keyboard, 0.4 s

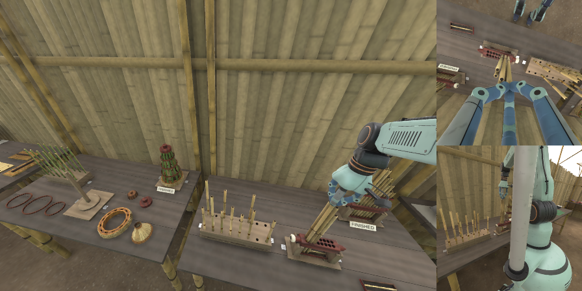R 406 440 311, -2 100 0, -90 -2 44, 0, tips 0 -8 148, 8 4 147, -7 4 148. Base. Head 11 34. Camera 854, 0 56 83, 100 0 0

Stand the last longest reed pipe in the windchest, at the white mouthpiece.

> f18 z13 thumb 0 16 -10 index -20 -11 -16 middle 21 -12 -17
